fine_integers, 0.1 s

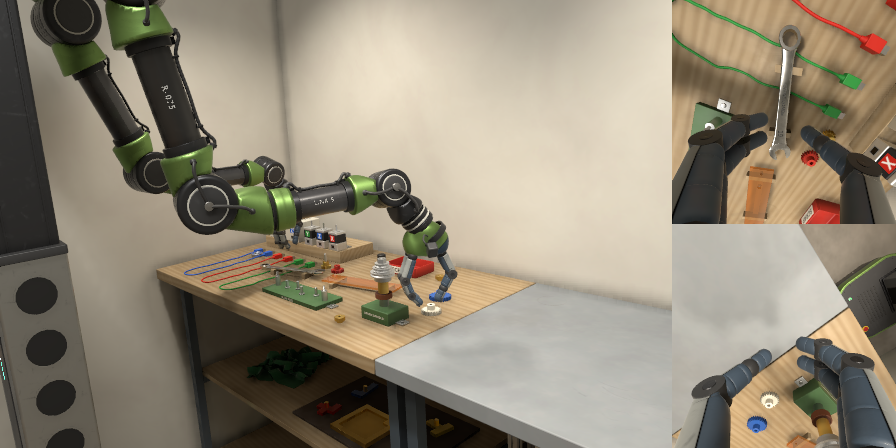R 534 -383 110, 0 0 -100, -85 52 0, 26, tips 0 -22 145, 12 21 147, -12 21 147. L 627 272 106, 0 0 -100, 93 36 0, 36, tips 0 27 146, 12 -26 147, -12 -26 147. Base. Camera -254 -1150 498, 58 79 -20, 79 -61 -8
53367,-38338,10984,15373,-27392,15,2641,0,-2217,14542,1152,2133,14663,-1151,2134,14663,62669,27191,10623,17797,25879,16,3557,0,2713,14554,1151,-2554,14665,-1152,-2554,14665,0,0,0

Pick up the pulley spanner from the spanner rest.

53377,-38348,10969,15374,-27393,14,2622,0,-2243,14549,1151,2122,14668,-1152,2123,14668,62670,27205,9747,17796,25879,18,3428,0,2613,14554,1151,-2454,14665,-1151,-2453,14665,-1,5,0
